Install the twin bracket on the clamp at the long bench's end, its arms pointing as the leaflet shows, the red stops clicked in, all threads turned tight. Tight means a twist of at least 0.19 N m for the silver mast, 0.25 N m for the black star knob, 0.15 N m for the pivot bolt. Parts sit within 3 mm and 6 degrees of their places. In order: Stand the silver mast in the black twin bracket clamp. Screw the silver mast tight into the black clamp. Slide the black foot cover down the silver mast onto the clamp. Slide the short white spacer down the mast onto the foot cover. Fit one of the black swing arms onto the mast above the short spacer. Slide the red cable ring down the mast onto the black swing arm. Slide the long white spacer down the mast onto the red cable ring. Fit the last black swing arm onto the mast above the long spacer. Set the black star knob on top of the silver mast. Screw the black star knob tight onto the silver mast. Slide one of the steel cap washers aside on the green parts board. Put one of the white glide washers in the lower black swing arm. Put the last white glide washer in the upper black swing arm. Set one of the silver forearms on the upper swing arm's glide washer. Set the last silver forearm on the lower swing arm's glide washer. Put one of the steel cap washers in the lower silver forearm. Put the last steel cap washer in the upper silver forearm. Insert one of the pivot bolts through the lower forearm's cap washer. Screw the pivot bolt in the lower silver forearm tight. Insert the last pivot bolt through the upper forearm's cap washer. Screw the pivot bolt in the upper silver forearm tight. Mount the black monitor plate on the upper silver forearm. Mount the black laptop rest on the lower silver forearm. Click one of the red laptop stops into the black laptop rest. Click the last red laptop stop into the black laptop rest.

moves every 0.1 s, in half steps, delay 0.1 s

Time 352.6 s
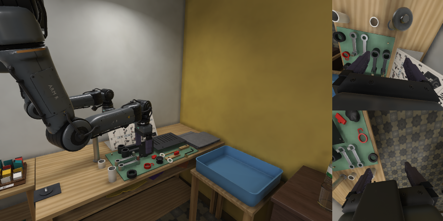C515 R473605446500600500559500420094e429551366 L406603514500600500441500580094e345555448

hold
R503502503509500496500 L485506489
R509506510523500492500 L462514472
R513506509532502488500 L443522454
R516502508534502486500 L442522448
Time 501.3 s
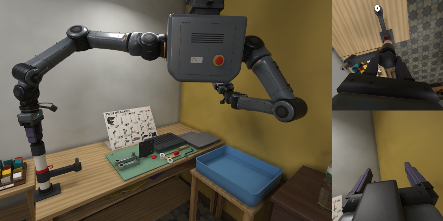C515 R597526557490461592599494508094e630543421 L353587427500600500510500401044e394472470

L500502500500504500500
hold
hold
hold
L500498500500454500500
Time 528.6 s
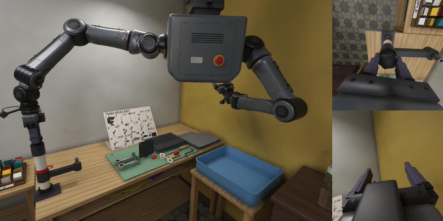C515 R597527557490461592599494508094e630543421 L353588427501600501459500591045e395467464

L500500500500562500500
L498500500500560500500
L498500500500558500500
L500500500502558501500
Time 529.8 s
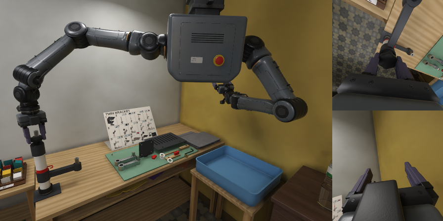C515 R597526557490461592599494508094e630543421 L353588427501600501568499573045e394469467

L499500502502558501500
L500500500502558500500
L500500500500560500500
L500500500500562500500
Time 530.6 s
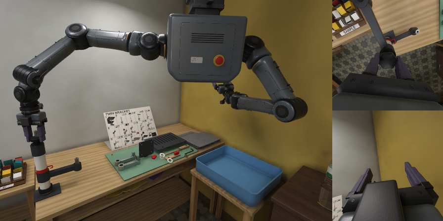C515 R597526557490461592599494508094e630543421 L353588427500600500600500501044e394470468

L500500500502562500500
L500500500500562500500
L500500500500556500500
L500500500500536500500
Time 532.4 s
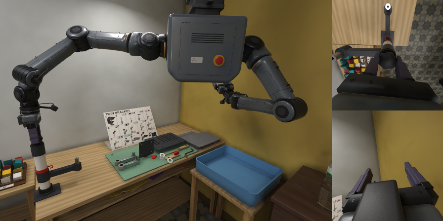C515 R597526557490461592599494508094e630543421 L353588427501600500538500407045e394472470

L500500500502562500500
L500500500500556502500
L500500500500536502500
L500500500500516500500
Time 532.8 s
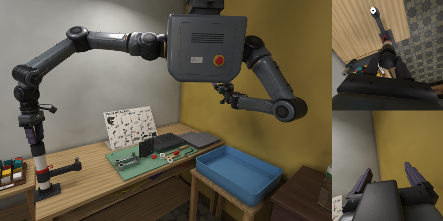C515 R597526557490461592599494508094e630543421 L353588427501600501505500400044e394473470

hold
hold
L498500500500504500490
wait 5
L500500500500504500517
hold
hold
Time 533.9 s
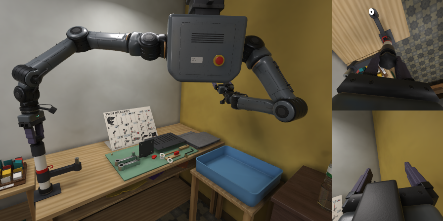C515 R597526557490461592599494508094e630543421 L353588427501600500503500400043e394473470

hold
hold
hold
L500500500500476500500
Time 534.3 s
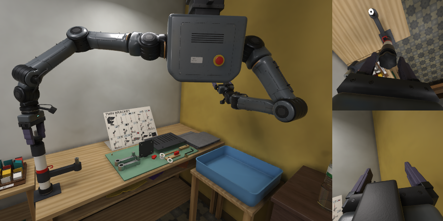C515 R597526557490461592599494508094e630543421 L353588427501600500501500400060e394473470

L500500500500434500500
L500500500500404500500
L500500500500396500500
L500500500500394498500
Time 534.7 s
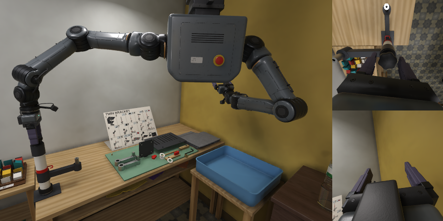C515 R597526557490461592599494508094e630543421 L353588427501600501552500414060e394472470

L500500500500394498500
L500500500498394500500
L500500500498394500500
L500500500500394500500
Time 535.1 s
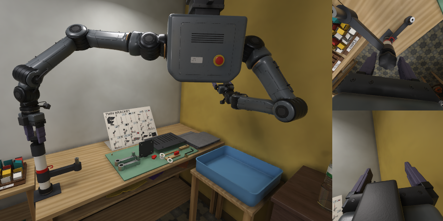C515 R597526557490461592599494508094e630543421 L353588427501600501598499478060e394471469

L500500498500394500500
L500500500500394500500
L499500502500394498500
L500500500500394498500
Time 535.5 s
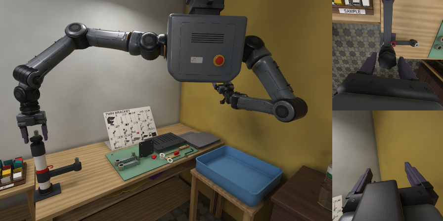C515 R597526557490461592599494508094e630543421 L353588427500600501583499556060e394470467

L500500498498394500500
L500500500498394500500
L500500500500394500500
L500500500500394500500
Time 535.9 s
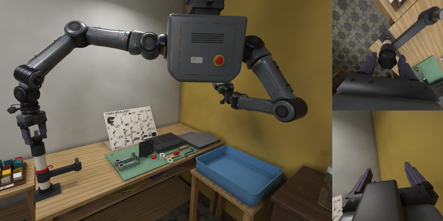C515 R597526557490461592599494508094e630543421 L353588427500600501517499598060e395468466

L500500500500394498500
L500500500500394498500
L500500500498394500500
L500500500498394500500
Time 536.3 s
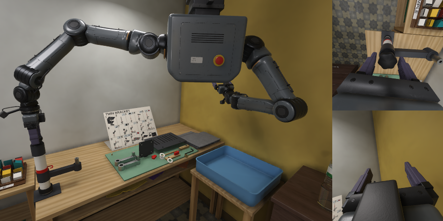C515 R597526557490461592599494508094e630543421 L353589427500600501441500581060e395467464

L500498500500394500500
L500500500500418498500
L500500500500460498500
hold
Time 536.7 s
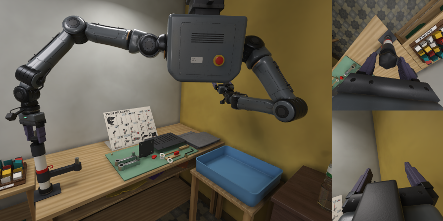C515 R597526557490461592599494508094e630543421 L353588427501600500404501527060e395464462

hold
L500500500500500500460
L500500500500500500460
L500500500500502500460
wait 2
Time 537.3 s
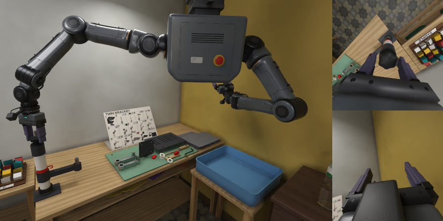C515 R597526557490461592599494508094e630543421 L353588427501600500403501526056e395464462

L500500500500500500460
L500500500500500500490
L500500500500500500490
L500500500500512500490
L500500500500534500500
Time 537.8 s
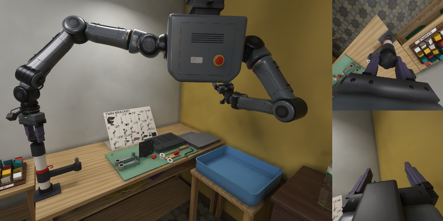C515 R597526557490461592599494508094e630543421 L353588427501600500403501526044e395464462

L500500500500554500500
L500500500502560500500
L500500500502558500500
L500500500500560500500
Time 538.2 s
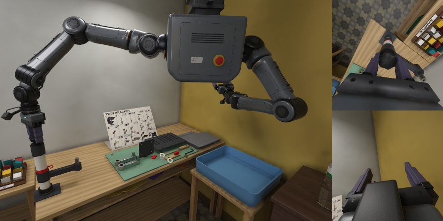C515 R597526557490461592599494508094e630543421 L353588427501600500415500552044e395465463

L500500500500562502500
L500500502500564502490
L500500500500564500490
L500500500500562500490
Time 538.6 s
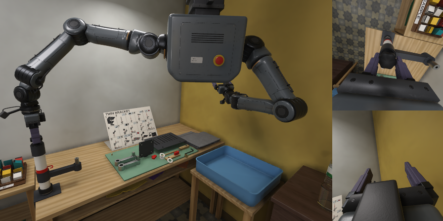C515 R597526557490461592599494508094e630543421 L353588427500600500442500582045e395466464

L500500500502560500500
L500500500502560500500
L498500500500562500500
L500500500500562500500
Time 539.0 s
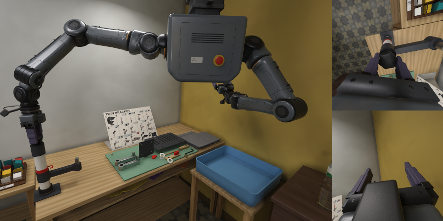C515 R597526557490461592599494508094e630543421 L353588427501600501480499598045e395467465

L500500500500562502500
L500502500500560502500
L500502500502558500500
L500500500502562500500
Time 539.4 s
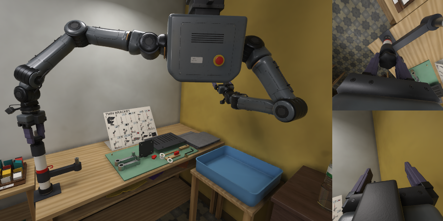C515 R597526557490461592599494508094e630543421 L353588427500600500525500597045e395468466

L500500500500562500500
L500500500500562500500
L500500500502560500500
L500500500502558500500
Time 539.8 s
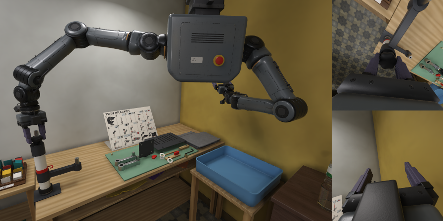C515 R597527557490461592599494508094e630543421 L353588427501600500559499581044e395469467

L498500500500562502500
L499500502500562502500
L500500500500550500500
hold
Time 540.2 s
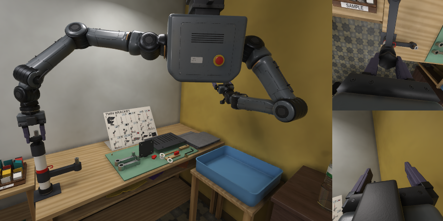C515 R597526557490461592599494508094e630543421 L353588427500600500586500551045e394470468

L500500500500510500500
hold
hold
hold
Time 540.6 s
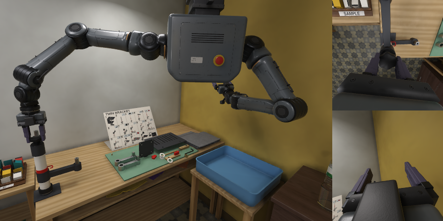C515 R597526557490461592599494508094e630543421 L353588427500600501591500542043e394470468

L500500500502504500490
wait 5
L500500500500502500517
hold
hold
hold
hold
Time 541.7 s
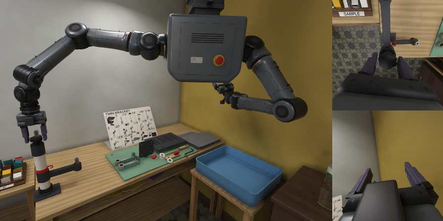C515 R597526557490461592599494508094e630543421 L353588427500600501591500541060e394470468

hold
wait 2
L500464500
L500426500
L498408500
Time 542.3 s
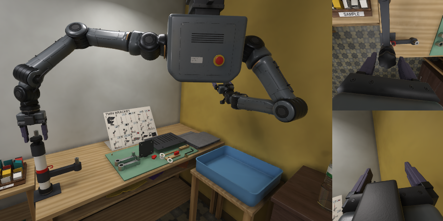C515 R597526557490461592599494508094e630543421 L353586427500600500591500541060e395468469

L502406500
L502402500
L500404500
L500414500
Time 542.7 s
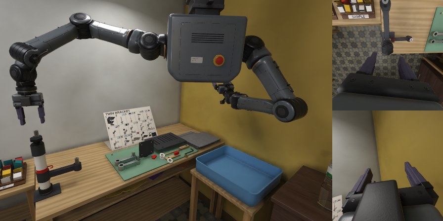C515 R597526557490461592599494508094e630543421 L353564427500600500591500541060e398456474

L500430500501500498500
L500460500
hold
hold
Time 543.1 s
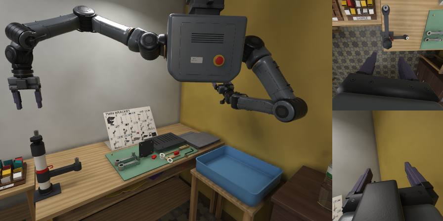C515 R597527557490461592599494508094e630543421 L353549427500600501591499541060e400449476

hold
L500500500
L502504501
L507516502502498500500
L514532505505494497500
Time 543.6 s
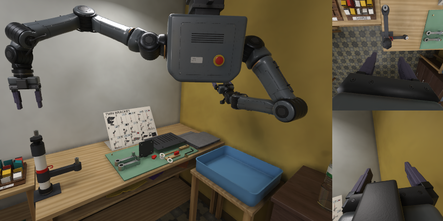C515 R597526557490461592599494508094e630543421 L353550427501600501591499541060e400449476

L521550509507492494500e490526492
L530564513509488494500e487534491
L541578517513484493500e486542485
L551592523515482492500e485548481
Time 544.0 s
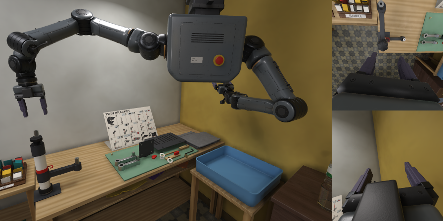C515 R597526557490461592599494508094e630543421 L359562429505600508587492548060e397456473

L562602526516478490500e486554477
L575608529517474486500e487562472
L587614534517470486500e489568472
L599616542519466485500e492572467
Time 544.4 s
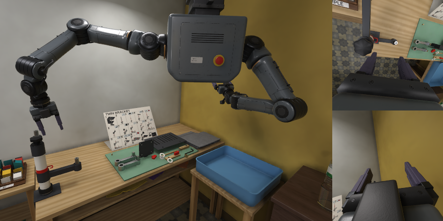C515 R597527557490461592599494508094e630543421 L372582434511598519578480559060e395466469

L612616547520460483500e496582460
L620612553520456481500
L630604559518454479500
L635596564517450477500
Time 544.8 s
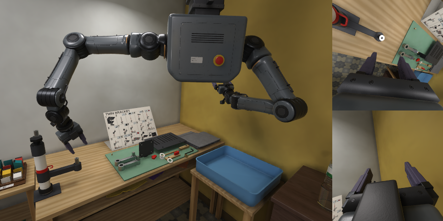C515 R597526557490461592599494508094e630543421 L399610446515591540550459576060e395489459

L638586567517446475500e523592453
L641574572516444473500e531590449
L640562575514442472500e539588449
L635550580511440470500e546586454
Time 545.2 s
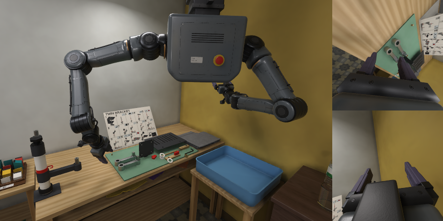C515 R597527557490461592599494508094e630543421 L430629461512582556506443582060e401509448

L629536580509438471500e553582456
L620526580507438469500e559580457
L612516578505438470500e564574458
L601506576504438468500e569570460
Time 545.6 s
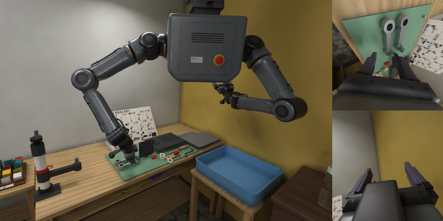C515 R597527557490461592599494508094e630543421 L458636479501577564455443569060e414527438

L592500572503438468500e573564463
L580496567501440469500e576556467
L569492561501442469500e577548471
L558488554499444471500e576542473
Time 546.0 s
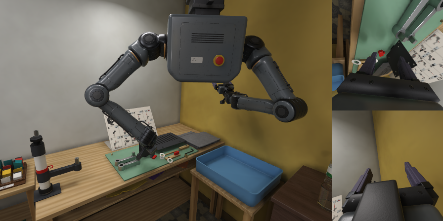C515 R597526557490461592599494508094e630543421 L478636494489577563417458537060e431540431

L551486547499448471500e574538476
L543488541498452474500e569530479
L534486537498454474500e566526484
L528486532496458476500e563520487
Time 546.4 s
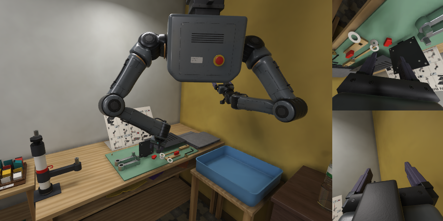C515 R597527557490461592599494508094e630543421 L487634503483581557403475506060e443545427

L525488525497464480500e557516488
L519490520498468482500e550512492
L514492517498472484500e542510494
L512492514497478488500e536508495
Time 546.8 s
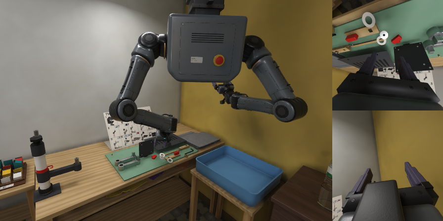C515 R597526557490461592599494508094e630543421 L493631509481585549403491477060e455549424

L508494508498484490500e528506497
L505496505499488494500
L503498503499494496500
L502498501500498498500
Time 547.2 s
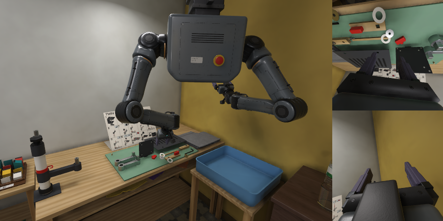C515 R597527557490461592599494508094e630543421 L495630511480587545407497464060e462551423

hold
hold
hold
L500532500502500500476
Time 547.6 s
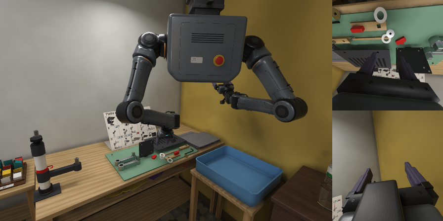C515 R597526557490461592599494508094e630543421 L495630511481587545407498463060e462551423

L500562500
L498570500
L500568500500500498500
L500566500
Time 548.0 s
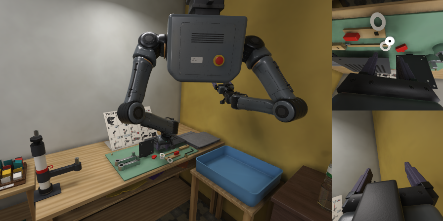C515 R597526557490461592599494508094e630543421 L495642511481587545407499463046e463552425

L500560500
L500544500
L500528498
L500514500
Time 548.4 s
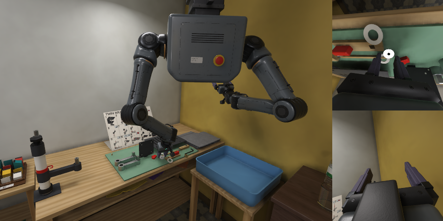C515 R597526557490461592599494508094e630543421 L495654511481587545407499463036e466555429

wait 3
L500500500500500500495
hold
L500500500500500500495
hold
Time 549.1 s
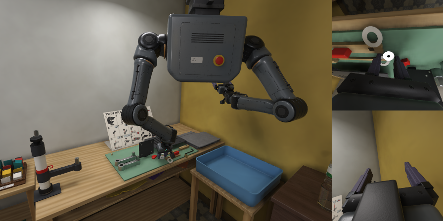C515 R597526557490461592599494508094e630543421 L495655511482587545407499463036e466555430

hold
L500500500500500500495
hold
L500500500500500500495
hold
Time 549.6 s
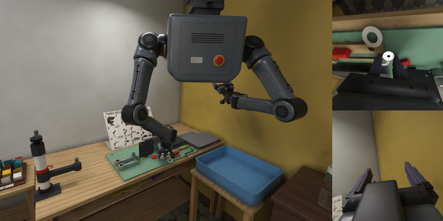C515 R597526557490461592599494508094e630543421 L495655511482587545407499463028e466555430

L500500500500500500495
hold
L500500500500500500495
hold
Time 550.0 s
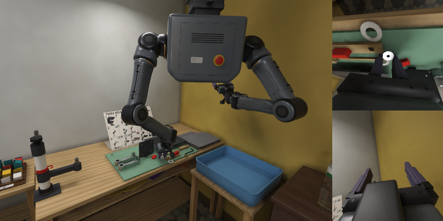C515 R597526557490461592599494508094e630543421 L495655511482587545407499463027e466555430

L500500500500500500504
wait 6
L496488493493500498500
L490478484484502494500
L483488473475502490500
L481502465468502485500
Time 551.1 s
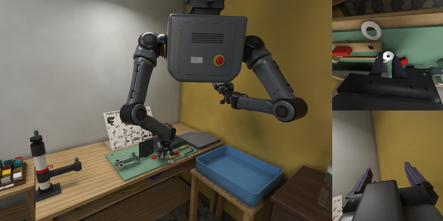C515 R597526557490461592599494508094e630543421 L494652509484590540407499464027e463554428

L490508459466502486500
L499506461468502487500
L504504474479500491500
hold
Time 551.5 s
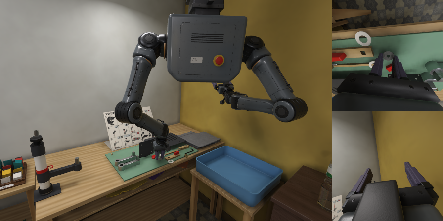C515 R597527557490461592599494508094e630543421 L492653501493598517406500465027e460551425

hold
hold
L500506502
L500510500
